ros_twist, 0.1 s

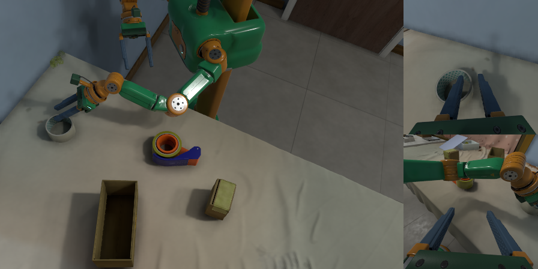R 317 89 129, 13 84 -53, 99 -15 0, 72. L 612 145 56, 80 -17 -58, -22 -98 -1, 32. Camera 563 816 1014, -33 -39 -86, -90 41 15

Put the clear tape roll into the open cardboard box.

right_twist: {linear: {x: 0.000, y: 0.000, z: 0.000}, angular: {x: 0.00, y: 0.00, z: 0.00}}
right_gripper: {position: 0.072}
left_twist: {linear: {x: 0.009, y: -0.007, z: -0.060}, angular: {x: 0.00, y: 0.00, z: 0.00}}
left_gripper: {position: 0.032}
